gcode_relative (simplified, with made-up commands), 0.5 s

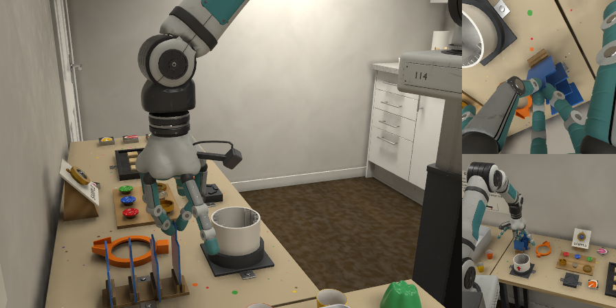R 670 -104 120, 0 0 -100, 97 -25 0, 3, tips 0 -7 147, 105 -34 135, 6 8 148, -6 8 148, -105 -34 135. Base. Camera 919 472 437, -50 -81 -31, -85 53 -1

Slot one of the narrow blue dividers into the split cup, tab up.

G91 G1 X-24.3 Y-1.1 Z63.2 A-0.1 B-0.1 C31.5 S0.0
M100 (index) -3.7 1.4 2.5
M100 (little) 3.7 1.4 2.5
